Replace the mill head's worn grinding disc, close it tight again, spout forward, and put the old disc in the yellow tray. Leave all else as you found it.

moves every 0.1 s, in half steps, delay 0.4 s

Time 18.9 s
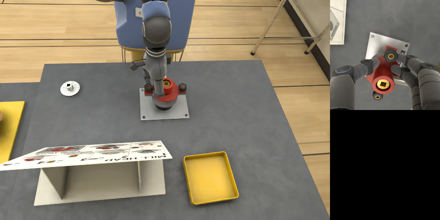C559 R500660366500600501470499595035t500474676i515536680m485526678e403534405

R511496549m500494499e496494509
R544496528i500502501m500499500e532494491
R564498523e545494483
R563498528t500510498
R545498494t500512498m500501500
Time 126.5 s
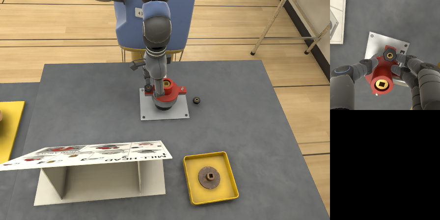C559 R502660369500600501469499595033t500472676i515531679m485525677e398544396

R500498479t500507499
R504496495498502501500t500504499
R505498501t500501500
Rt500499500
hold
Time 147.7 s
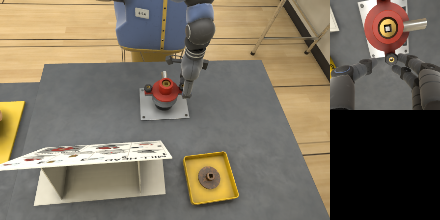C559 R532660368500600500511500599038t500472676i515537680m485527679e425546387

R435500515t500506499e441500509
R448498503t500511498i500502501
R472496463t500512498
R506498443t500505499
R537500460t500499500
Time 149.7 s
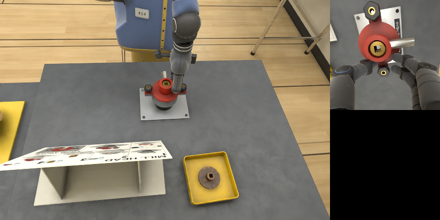C559 R523660370501600500511500599032t500474676i515526678m485532679e417546389

R536500549i500488497m500496499e523496500
R504500558i500489497m500501500e494494506
R468496533i500497499e462498506
R458496499
R467500480t500506499i500502501
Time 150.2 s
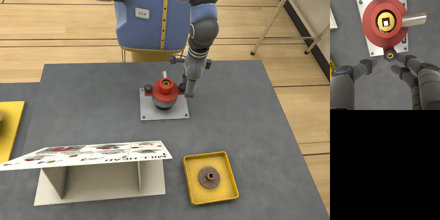C559 R534660369500600500511500599033t500472676i515531679m485525678e427547387

R485500479t500509498
hold
Rt500501500
hold
hold
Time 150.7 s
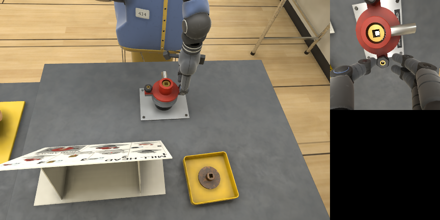C559 R528660372501600500511500599032t500472677i515526678m485526678e422546388

Rt500504500i500495500m500496500
Rt500505500
Rt500505500i500495500m500495500
Rt500499500i500495500m500495500
Ri500495500m500495500
Rt500501500i500499500m500499500
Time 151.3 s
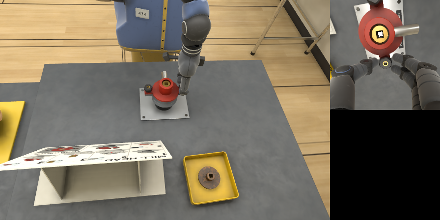C559 R528660371500600500511500599030t500473677i515526678m485526678e422546388

Rt500513496i500493497m500494497
Rt500524491i500485494m500486494
Rt500530486i500479491m500479491
hold
Ri500478491
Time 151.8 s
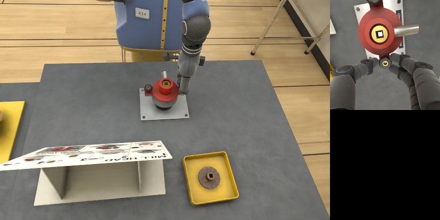C559 R528660371500600500511500599024t500474677i515520679m485521678e422546388

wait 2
R501496502500526500500i500479491
R501496502500554500500
R501496502500566500500e496514489
R502496503500562500500
R502496503500556500500
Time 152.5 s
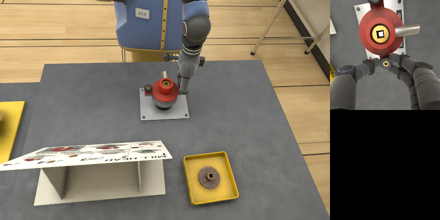C559 R528660371500600500511500599018t500478676i515519678m485519677e422546387

R504496500500546500500
R504496500500528500500i500482492m500477491
hold
R506496499
hold
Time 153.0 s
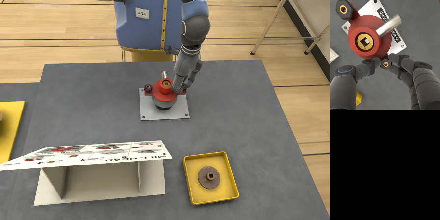C559 R528660371500600500561500579017t500479676i515517677m485521677e421550384

Rt500520492i500487495m500482494
Rt500507497i500495498m500494498
Rt500499500i500501500m500501500
Rt500498500i500502500m500502500
Rt500497500i500503500m500503500
Rt500497500i500503500m500504500
Rt500491500i500511500m500507500
Rt500493500i500512499
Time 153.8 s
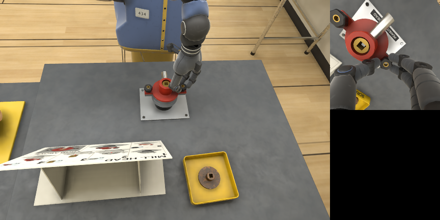C559 R528660371500600500567500574020t500478676i515518677m485522678e421551384

Ri500510500m500504500
Ri500503500
hold
Ri500498500
hold
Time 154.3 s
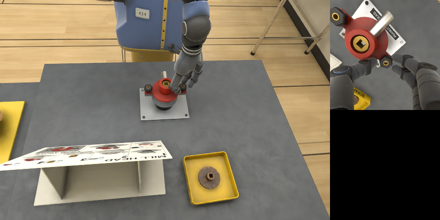C559 R528660371500600500567500574037t500469676i515529678m485529678e421551384

hold
R502476503t500490500i500509500m500510500e501470525
R502452503t500482500i500518500m500518500e502444547
R505424504t500482500i500518500m500518500e501440553
R509412504e504452546
R530408503e523458540
R552416506e547462533
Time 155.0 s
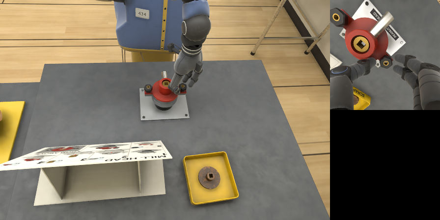C559 R528659371500600500567500574044t500466676i515532678m485532678e421548386

R565430508e562460535
R565444508e565454548
R553458508e554464540
R539470507e538482522
R520484502
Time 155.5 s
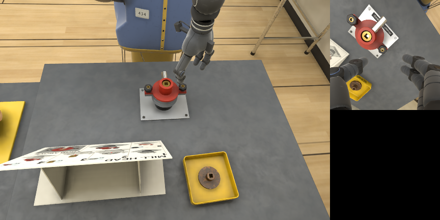C559 R534637371501600500567500574079t500448676i515550678m485550678e426535398

R507494500
hold
hold
hold
hold
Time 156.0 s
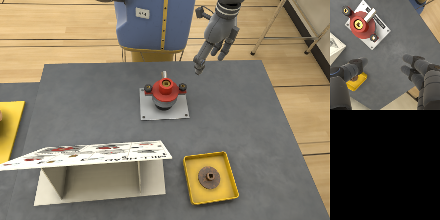C559 R546628373500600500567500574079t500448676i515550678m485550678e438527407

hold
hold
hold
hold
hold
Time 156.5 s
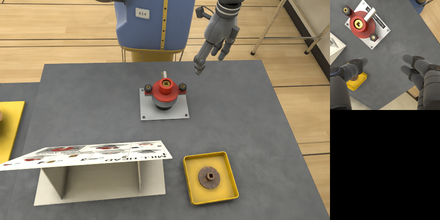C559 R546628373500600500567500574079t500448676i515550678m485550678e438527407

hold
hold
hold
hold
hold
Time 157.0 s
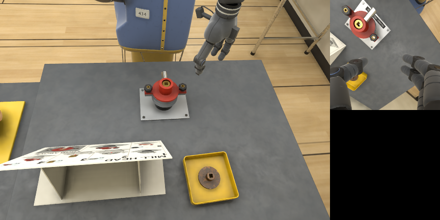C559 R546628373500600500567500574079t500448676i515550678m485550678e438527407

done
